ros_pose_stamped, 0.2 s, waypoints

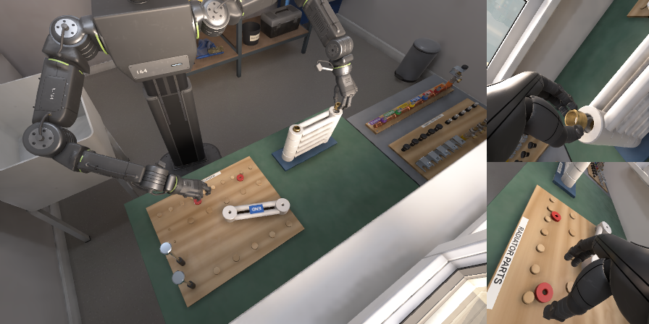R 475 -8 852, 0 2 -100, 15 99 2, 65, tips 12 0 105, 20 78 105, 5 78 105, -8 33 56, -17 33 50. L 372 607 1010, 1 11 -99, -100 -2 -1, 19, tips 13 -22 104, 20 -53 105, 5 -54 105, -8 -35 48, -18 -35 43. Base. Camera 875 8 1642, -50 21 -84, 35 94 2
right_pose: {position: {x: 0.4750, y: -0.0085, z: 0.8524}, orientation: {x: -0.077, y: -0.997, z: -0.009, w: 0.002}}
right_gripper: {position: 0.0652}
right_thumb: {thumb_x: 0.0124, thumb_y: 0.0001, thumb_z: 0.1048}
right_index: {index_x: 0.0202, index_y: 0.0782, index_z: 0.1049}
right_middle: {middle_x: 0.0048, middle_y: 0.0777, middle_z: 0.1051}
right_ring: {ring_x: -0.0080, ring_y: 0.0334, ring_z: 0.0559}
right_little: {little_x: -0.0175, little_y: 0.0331, little_z: 0.0498}
left_pose: {position: {x: 0.3725, y: 0.6068, z: 1.0098}, orientation: {x: -0.715, y: 0.697, z: 0.035, w: 0.042}}
left_gripper: {position: 0.0190}
left_thumb: {thumb_x: 0.0126, thumb_y: -0.0220, thumb_z: 0.1042}
left_index: {index_x: 0.0200, index_y: -0.0532, index_z: 0.1052}
left_middle: {middle_x: 0.0052, middle_y: -0.0540, middle_z: 0.1052}
left_ring: {ring_x: -0.0084, ring_y: -0.0346, ring_z: 0.0476}
left_little: {little_x: -0.0179, little_y: -0.0347, little_z: 0.0428}
base: {forward: 0.0000, left: 0.0000, turn_left: 0.000}

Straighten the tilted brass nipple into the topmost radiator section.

right_pose: {position: {x: 0.4750, y: -0.0088, z: 0.8524}, orientation: {x: -0.077, y: -0.997, z: -0.009, w: 0.002}}
right_gripper: {position: 0.0658}
right_thumb: {thumb_x: 0.0125, thumb_y: 0.0004, thumb_z: 0.1047}
right_index: {index_x: 0.0202, index_y: 0.0783, index_z: 0.1049}
right_middle: {middle_x: 0.0048, middle_y: 0.0779, middle_z: 0.1051}
right_ring: {ring_x: -0.0081, ring_y: 0.0338, ring_z: 0.0554}
right_little: {little_x: -0.0173, little_y: 0.0332, little_z: 0.0499}
left_pose: {position: {x: 0.3724, y: 0.6066, z: 1.0098}, orientation: {x: -0.715, y: 0.697, z: 0.035, w: 0.042}}
left_gripper: {position: 0.0041}
left_thumb: {thumb_x: 0.0136, thumb_y: -0.0311, thumb_z: 0.1022}
left_index: {index_x: 0.0190, index_y: -0.0483, index_z: 0.1032}
left_middle: {middle_x: 0.0052, middle_y: -0.0490, middle_z: 0.1033}
left_ring: {ring_x: -0.0084, ring_y: -0.0353, ring_z: 0.0470}
left_little: {little_x: -0.0181, little_y: -0.0351, little_z: 0.0424}
